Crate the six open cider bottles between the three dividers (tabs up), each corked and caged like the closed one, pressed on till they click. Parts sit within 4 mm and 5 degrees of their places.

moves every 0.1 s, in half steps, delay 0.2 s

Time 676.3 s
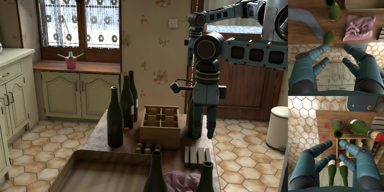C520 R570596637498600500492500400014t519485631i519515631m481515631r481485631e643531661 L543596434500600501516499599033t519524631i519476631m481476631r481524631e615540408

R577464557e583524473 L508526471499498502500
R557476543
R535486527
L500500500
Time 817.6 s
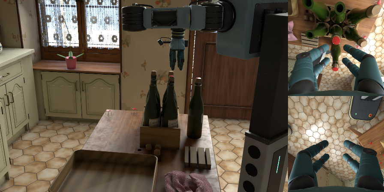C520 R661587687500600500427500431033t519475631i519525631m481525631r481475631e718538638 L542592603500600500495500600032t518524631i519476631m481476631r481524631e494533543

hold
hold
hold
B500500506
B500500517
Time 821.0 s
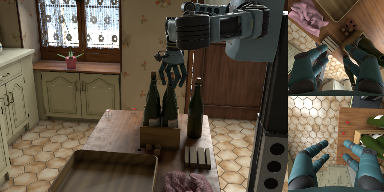C520 R564587681500600500492500400033t519475631i519525631m481525631r481475631e640538683 L532595539500600500441501581038t518527631i519473631m481473631r481527631e536534463

L496550499500544500500
L496550499500544500500
L493548500502544501500
L493548500502544501500
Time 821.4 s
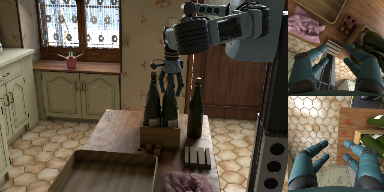C520 R564587681500600500492500400033t519475631i519525631m481525631r481475631e640538683 L530604539500600500465500594038t518527631i519473631m481473631r481527631e536538464

L493548500502544501500
L494550501500544503500
L493550500500544503500e493510513
L493550500500546500500
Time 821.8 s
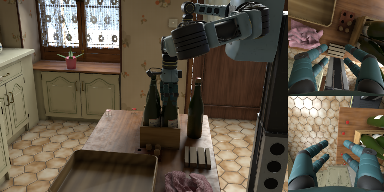C520 R564587681500600500492500400033t519475631i519525631m481525631r481475631e640538683 L528614540500600500496500600038t518527631i519473631m481473631r481527631e535542466

L493548500500546500500
L493548500500544500500
L493548500502544501500
L494550501502544501500
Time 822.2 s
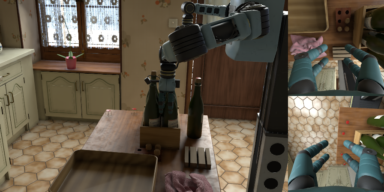C520 R564587681500600500492500400033t519475631i519525631m481525631r481475631e640538683 L527622540500600500521500598038t518527631i519473631m481473631r481527631e534543468

L493550500502544501500
L493550500502544501500
L493550500500544500500
L493548500500544500500
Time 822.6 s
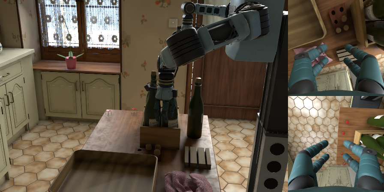C520 R564587681500600500492500400033t519475631i519525631m481525631r481475631e640538683 L525632541500600500547500588038t518527631i519473631m481473631r481527631e533546471

L493548500500544500500
L494548501502544501500
L494550501502544501500
L493548500502546501500
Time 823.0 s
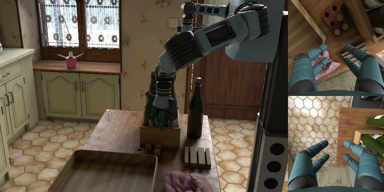C520 R564587681500600500492500400033t519475631i519525631m481525631r481475631e640538683 L524641541501600500570500572038t518527631i519473631m481473631r481527631e532549474

L493548500502546501500
L493548500502544501500e493512527
L493550500502544501500
L493550500500544500500
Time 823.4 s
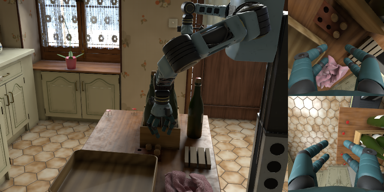C520 R564587681500600500492500400033t519475631i519525631m481525631r481475631e640538683 L522651541500600500589500546038t518527631i519473631m481473631r481527631e531553479

L493548500500544500500
L493546500500542500500
L496542499502540501500
L496536499502532501500
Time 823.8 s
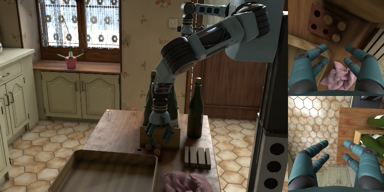C520 R564587681500600500492500400033t519475631i519525631m481525631r481475631e640538683 L521659542501600500597499523038t518527631i519473631m481473631r481527631e531555483

L497526498500524503500
L498514499
L501506498500506500500
hold
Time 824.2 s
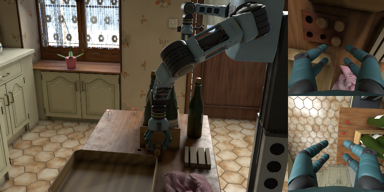C520 R564587681500600500492500400033t519475631i519525631m481525631r481475631e640538683 L520666542500600500600500502038t518527631i519473631m481473631r481527631e531558487

hold
hold
L501516498
L501532498
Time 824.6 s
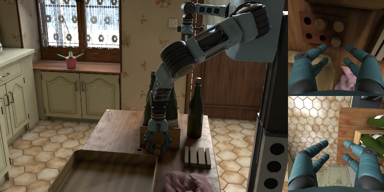C520 R564587681500600500492500400033t519475631i519525631m481525631r481475631e640538683 L520667542500600500600500500038t518527631i519473631m481473631r481527631e531559488

L504540498
L503536500
L502528497
L501520498
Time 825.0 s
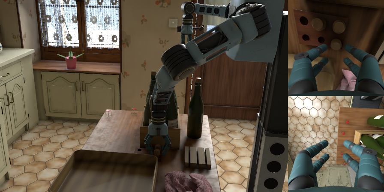C520 R564587681500600500492500400033t519475631i519525631m481525631r481475631e640538683 L520673542501600500600499500038t518527631i519473631m481473631r481527631e532563490

hold
L501504498
hold
L501500498t500495500i500506500m500505500r500495500
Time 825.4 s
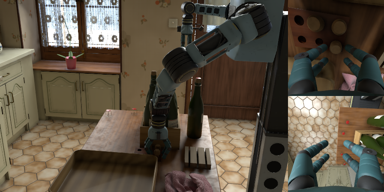C520 R564587681500600500492500400033t519475631i519525631m481525631r481475631e640538683 L520676542501600500600499500038t518527631i519473631m481473631r481527631e533564492

Lt500490500i500510500r500490500
Lt500496500i500505500m500505500r500494500
Lt500495500i500505500m500505500r500496500
Lt501500500i500501500m500505500r500497500
Lt500495498i500509497m500508497r500492497
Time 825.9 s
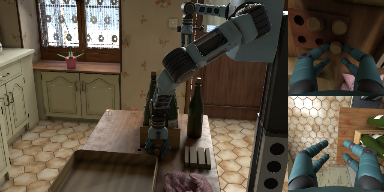C520 R564587681500600500492500400033t519475631i519525631m481525631r481475631e640538683 L520676542500600500600500500025t518521631i519479631m481477631r481520631e533565492

Lt500482492i500529486m500526487r500473487
Lt500472485i500542473m500538475r500461475
Lt500473486m500531479r500469479
Lt500474488i500539476m500523485r500477485
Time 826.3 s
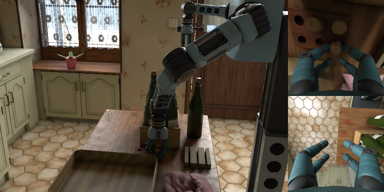C520 R564587681500600500492500400033t519475631i519525631m481525631r481475631e640538683 L520676542500600500600500500021t519519630i519482631m481489628r481510628e533565492

Lt500476489i500538478m500521487r500479487
Lt500477490i500536479m500520488r500480488
Lt500478491i500535480m500519489r500482489
Lt500479492i500534482m500518490r500483490
L501496498t500481493i500531484m500516492r500485492
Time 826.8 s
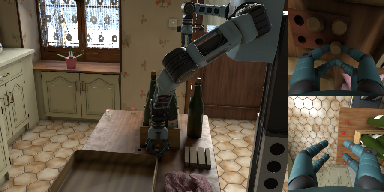C520 R564587681500600500492500400033t519475631i519525631m481525631r481475631e640538683 L520676542500600500600500500020t519518629i519482630m481494626r481504626e533565492

L501476498t500482493i500530486m500514493r500487493
L501450498t500484494i500527487m500512494r500489494
L501420498t500485495i500525489m500509495r500491495
L503396500t500487495i500523490m500507496r500492496
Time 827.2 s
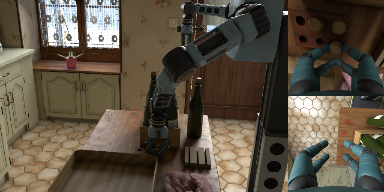C520 R564587681500600500492500400033t519475631i519525631m481525631r481475631e640538683 L520673542500600500600500500020t519518630i519482631m481494626r481505626e533564491

L502382501500498500500t500488496i500522491m500506497r500494497
L502374504i500520492m500505498r500495498
L503372507t500488496
L500370510m500505498r500495498e493428473
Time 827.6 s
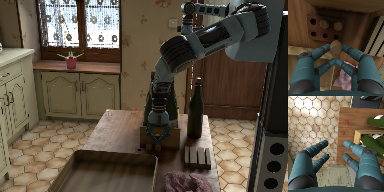C520 R564587681500600500492500400033t519475631i519525631m481525631r481475631e640538683 L520655542500600500600500500020t519518630i519482631m481493627r481505626e530554484

L500372514500498500500t500489497i501519493m500504498r500496498
L502372518
L503374524498498499500t500490497i501518493r500497498
L501374530i501517494m500503499
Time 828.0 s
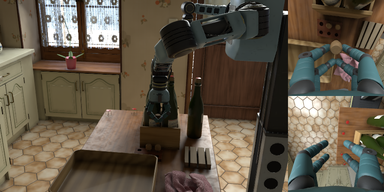C520 R564587681500600500492500400033t519475631i519525631m481525631r481475631e640538683 L519629545499600501600501501021t519519631i519482631m481493627r481506627e529539477

L499380543500498497500t500491497i501516494m500502499r500499499
L498388558i501515494m500501499
L499402578
L498418592i501516494e478466583
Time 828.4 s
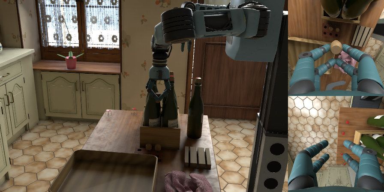C520 R564587681500600500492500400033t519475631i519525631m481525631r481475631e640538683 L519610551499600500600501502021t519519631i519482631m481493627r481506627e528532478

L497440608500498500500t500490497i501517494m500503499r500497499e480472601
L497460618i501517494
L498478624
L498490624502498501500i501517494
